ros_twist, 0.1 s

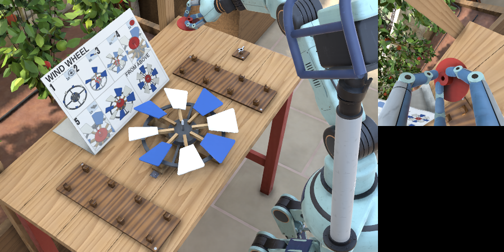R 692 -279 137, 80 10 -58, -58 -8 -81, 21, tips 0 -15 143, 19 8 145, -19 7 145. Base. Camera -113 916 1157, 37 -54 -75, -84 -55 -2

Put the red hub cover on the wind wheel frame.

twist: {linear: {x: -0.138, y: 0.226, z: 0.013}, angular: {x: -0.02, y: 0.04, z: 0.40}}
gripper: {position: 0.007}
thumb: {thumb_x: 0.000, thumb_y: 0.000, thumb_z: 0.000}
index: {index_x: 0.000, index_y: 0.000, index_z: 0.000}
middle: {middle_x: 0.000, middle_y: 0.000, middle_z: 0.000}
cmd_vel: {linear: {x: 0.000, y: 0.000}, angular: {z: 0.00}}
